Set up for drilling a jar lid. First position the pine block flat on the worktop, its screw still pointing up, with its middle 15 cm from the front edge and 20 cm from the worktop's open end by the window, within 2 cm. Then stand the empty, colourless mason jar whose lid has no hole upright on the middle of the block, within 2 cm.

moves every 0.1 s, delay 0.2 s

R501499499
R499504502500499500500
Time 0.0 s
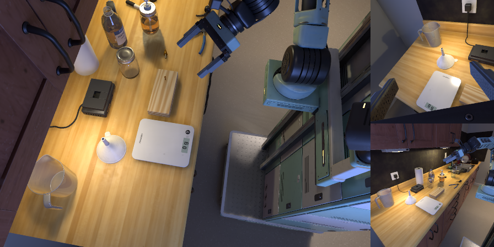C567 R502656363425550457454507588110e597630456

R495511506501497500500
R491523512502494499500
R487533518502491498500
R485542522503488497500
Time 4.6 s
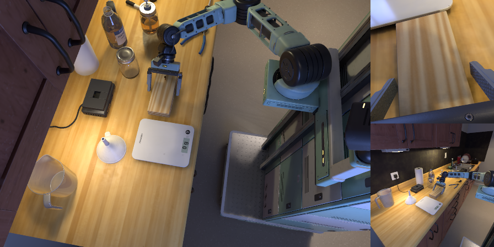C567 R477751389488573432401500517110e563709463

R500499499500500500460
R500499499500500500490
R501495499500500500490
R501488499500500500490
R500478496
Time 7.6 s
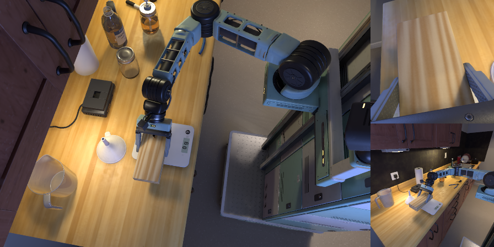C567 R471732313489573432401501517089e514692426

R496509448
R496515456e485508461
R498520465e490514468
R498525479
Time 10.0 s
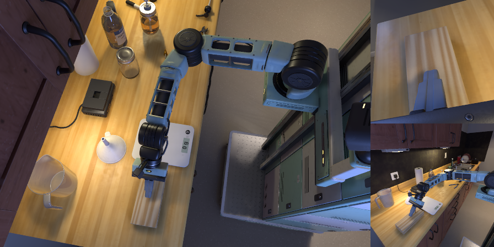C567 R468742283489572431401501517012e504696403

R501499500500500501540
R501499499500500501540
R501499499500500500530
hold
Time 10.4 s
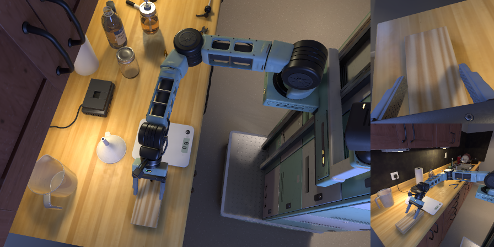C567 R468742283488572431401500517094e504695403

R501500500
R501506502501500500500
R500513504502500500500
R500517503
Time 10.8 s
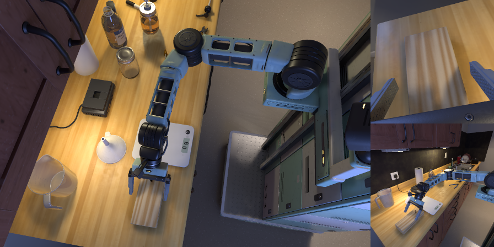C567 R468742283489572431401501517110e504696403

R500517501
R501514500
R501510500
R501505500
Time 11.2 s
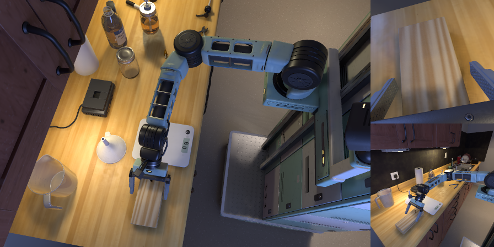C567 R468749284489573432401501517110e505699403

hold
hold
hold
R501499499500500501460
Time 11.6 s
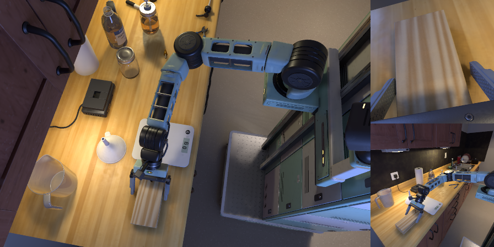C567 R468751284489573432401500517110e505699403

R501499499500500501460
R502499500500500500460
hold
R501499500500500500460
R501499499500500500490
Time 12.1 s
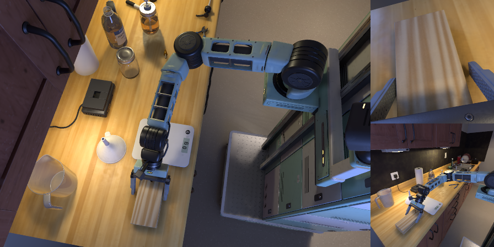C567 R468751284489573432401500517089e505699403

R501496499500500500490e500502499
R501491499500500500490
R501490499
R501497500
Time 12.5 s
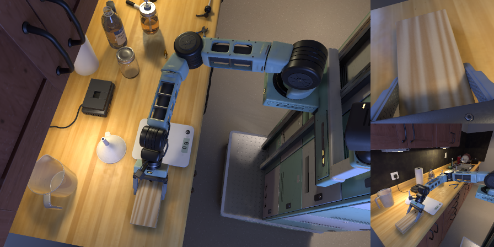C567 R468750284489573432401500517089e505699403

R501504500
R501506500
R501503500500501501500
hold
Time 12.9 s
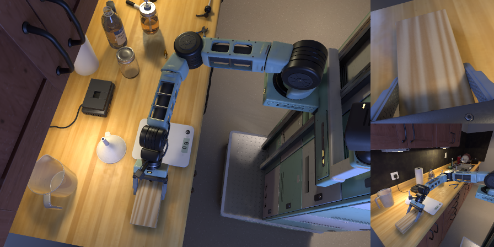C567 R468751284489573432401500517089e505700403

hold
R501500500500500500500
hold
hold
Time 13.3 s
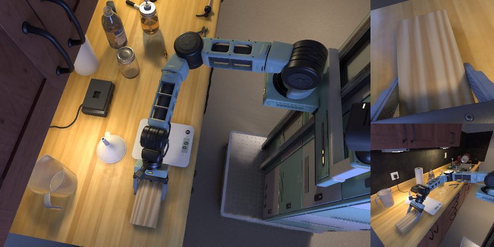C567 R468751284488573432402500517089e505700403

R501501499500500500521
hold
hold
hold
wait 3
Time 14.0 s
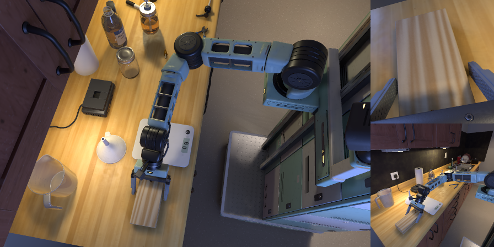C567 R468751284488573432402500517110e505700403

hold
R501489504
R502478509
R501465520500502501500
R499458529500504500500e507479528
R496457540500508500500
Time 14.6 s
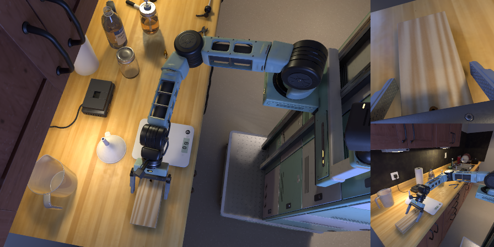C567 R468747286488573432402500517110e505696407

R495463547500511500500
R493469553500515500500
R491473555499518500500e524482544
R490478556499520500500e525484542
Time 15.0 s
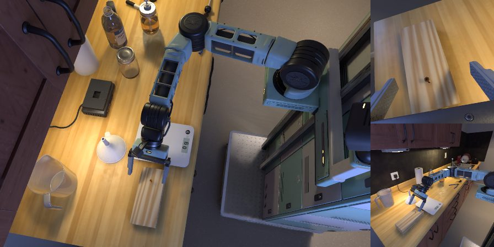C567 R466731302480572434404500529110e511687422

R490481557500520501500e528488541
R490485556500521501500
R490486554500521501500
R490489553500521500500
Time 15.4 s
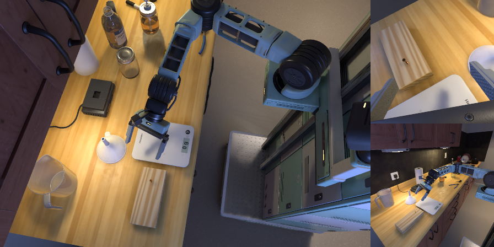C567 R462723325463572441415500553110e522682438

R490490552499521500500e526495526
R491491552499521500500e525499523
R491491552500521501500e525499522
R491491552500521501500e523496518
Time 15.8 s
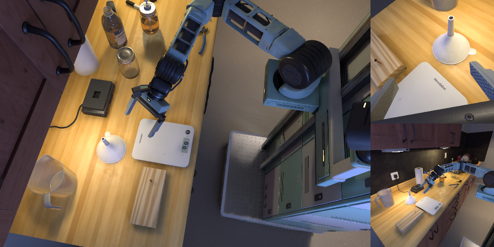C567 R458719346447571453434500575110e532679448

R490493553500521501500e522496516
R490493555500521501500e523498517
R491494557500521501500e523499516
R491495559500522500500e521498513
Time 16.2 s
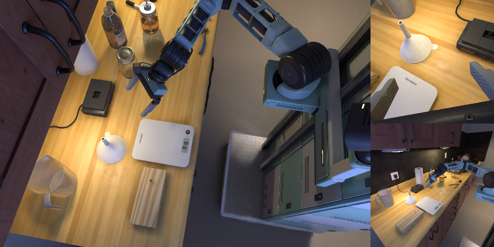C567 R454716366436570469457500590110e541678455

R490496561500522500500e520500512
R490495561500520501500
R490496561501518501500
R491500556501515501500
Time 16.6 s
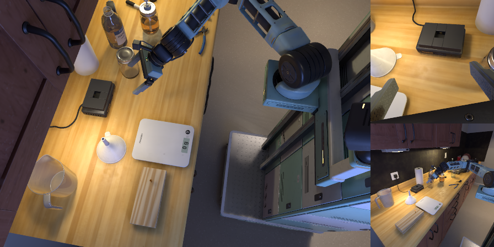C567 R450715390429570489484500599110e550678460

R491502549501512500500e512503506
R492505536500509500500
R494507523500506500500
R497505510
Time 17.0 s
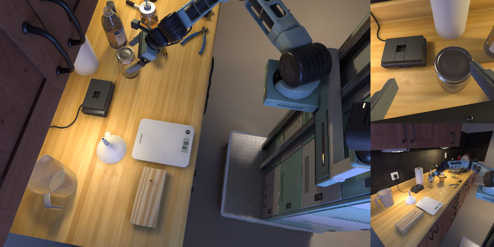C567 R447715411428570503503500600110e555679463

R499502503
hold
hold
hold
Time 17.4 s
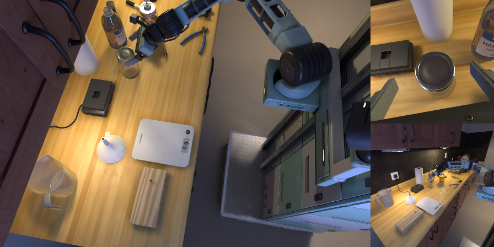C567 R445717416428570505507500600110e555680464

hold
R497508500
R493519502
R489529503
R488532503
R489531502
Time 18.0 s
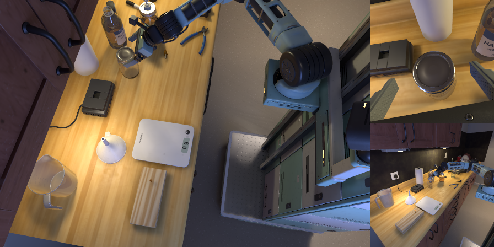C567 R443722416428570505507500600110e554683463

R492526501e496521497
R495518499
R497512499
R498505499
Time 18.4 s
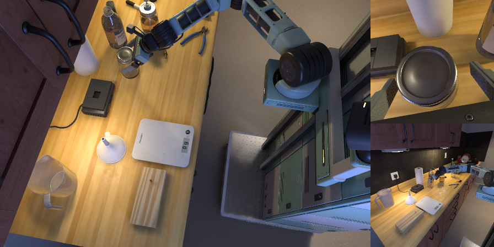C567 R439734417428570505507500600110e552691461

hold
hold
hold
R501499499500500501460
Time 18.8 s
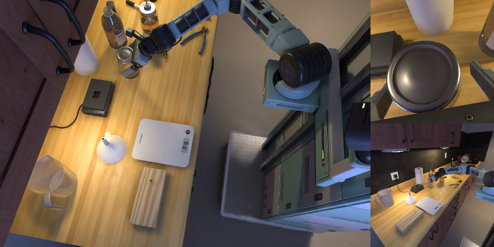C567 R438736417428570505507500600110e551692461

R501499499500500501460
R501499499500500500460
hold
R501498499500500500460
R501499499500500500460
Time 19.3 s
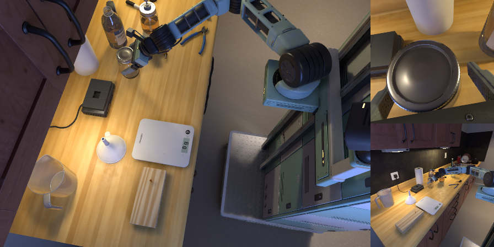C567 R438736417428569505507500600079e551692461

R501499499500500500490
R501499499500500500490
R501495499500500500490
R501488498
R502477496
R503469491
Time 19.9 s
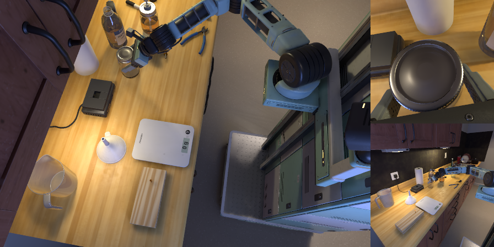C567 R438736417428570505507500600080e551691461

R504468488
R503473487
R503481489
hold
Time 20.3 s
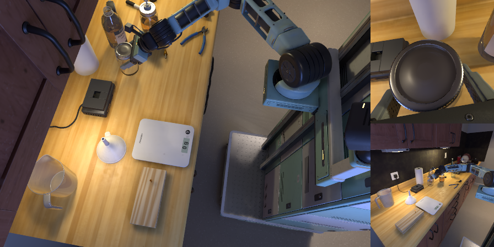C567 R439725414428569505507500600080e550684461

hold
hold
R502493490e496501498
R505487480501499501500
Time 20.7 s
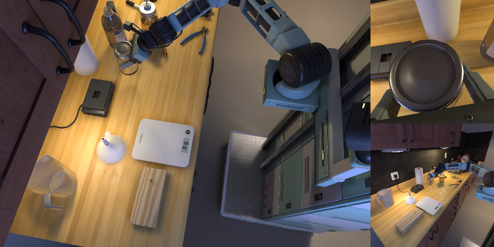C567 R439722412428570505507500600080e550682461

R508482463501497501500
R510481452500496500500
R512482443500495500500
R513484441500494500500e474490481
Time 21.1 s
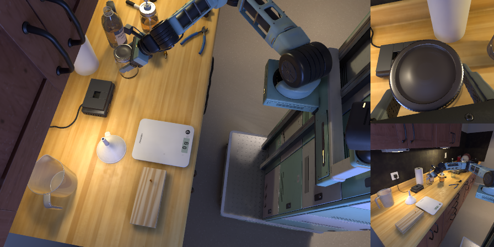C567 R441717401428569503504500600080e545679458

R513486440500494500500e474493481
R513487438500493500500e472494478
R513488438500493500500
R514489438500492500500
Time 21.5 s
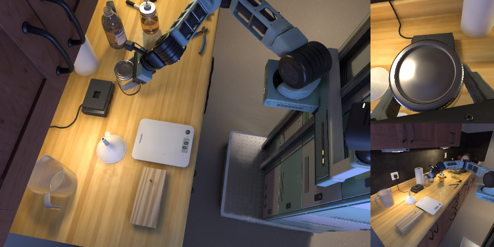C567 R446712378428569498496500600080e535676451

R513489439500492500500
R514490438500492500500
R513492439500492500500e472494466
R513493439500491500500e473499465
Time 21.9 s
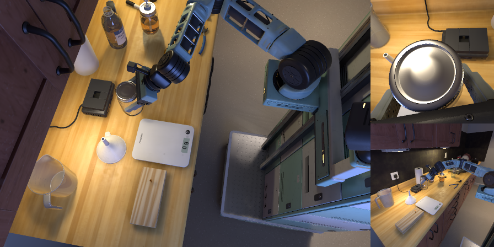C567 R451708354429569490486499599080e524671439

R513494438499491500500
R514495438499492501500
R514496438500492501500
R514497439500492500500
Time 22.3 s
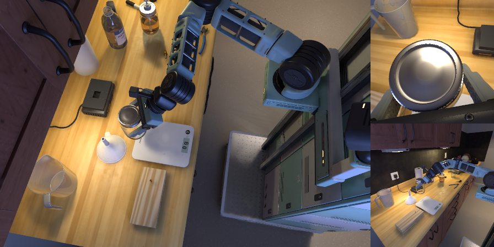C567 R455707331430569482475500597080e513670425

R514496438500492500500e480497453
R514497438500493500500e481501450
R514499440500493501500
R514502442500494500500
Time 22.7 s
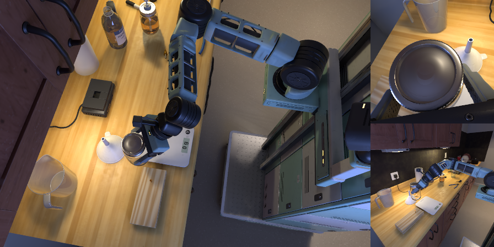C567 R460706307432569475465500594080e505669407

R513508447500495500500
R511513454500496500500
R508521467500496501500
R505528479
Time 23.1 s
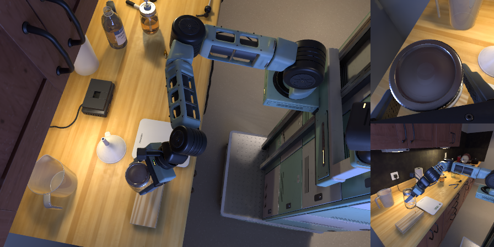C567 R464709287434570471459500591080e501670389

R504530490499498500500e498521493
R503528496e498521497
R502523499e499516499
R501518500e498513499
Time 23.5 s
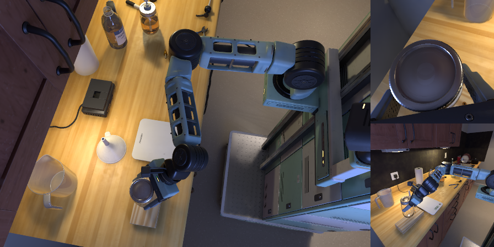C567 R465721281435569468456500590080e500677384

R502515500
R501507500
R502504500
R501501500
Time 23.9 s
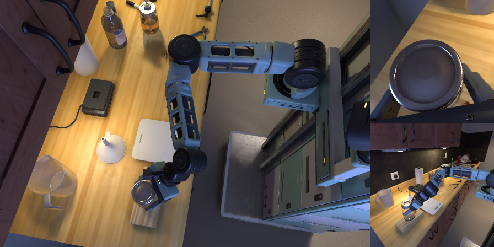C567 R465727281435569468456500590080e500681384

hold
hold
R501502500500500500530
hold
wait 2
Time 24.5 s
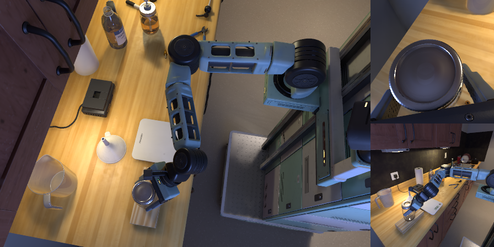C567 R466727281435569468456500590080e500681384

hold
hold
R505495502
R511488505
R521478510
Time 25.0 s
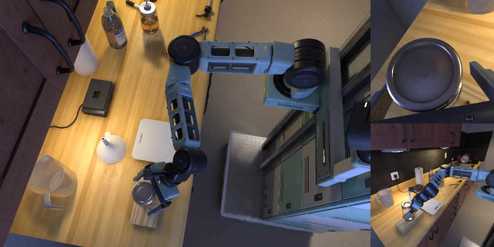C567 R465727281435569468456500590110e500681384

R532471515
R539467518
R540467518
R535472516
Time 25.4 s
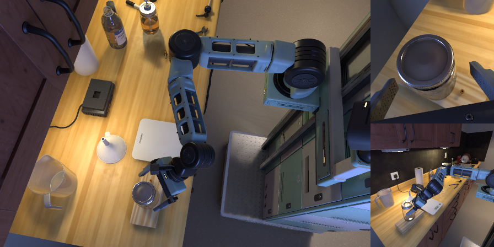C567 R474719285435569468456500590110e500675389

R528480513e503488504
R519487509
hold
R503497500
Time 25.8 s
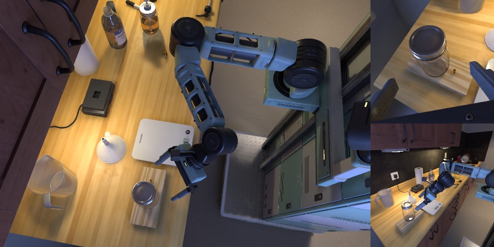C567 R487709291435569468456500590110e501669392

hold
hold
hold
hold
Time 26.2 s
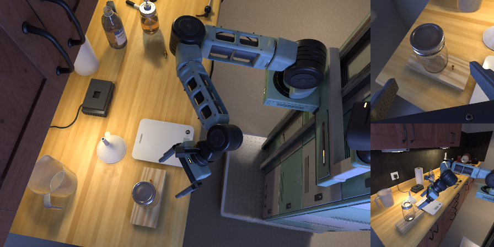C567 R488708292435569468456500590110e502669392

hold
hold
hold
hold
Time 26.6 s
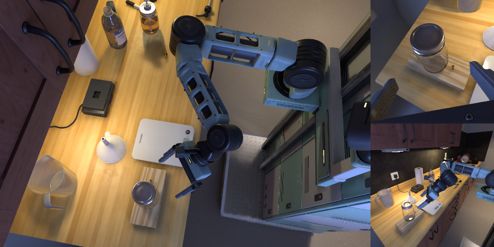C567 R488708292435569468456500590110e502669392

hold
hold
hold
hold
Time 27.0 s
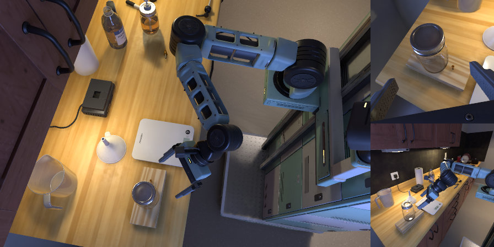C567 R488708292435569468456500590110e502669392

done
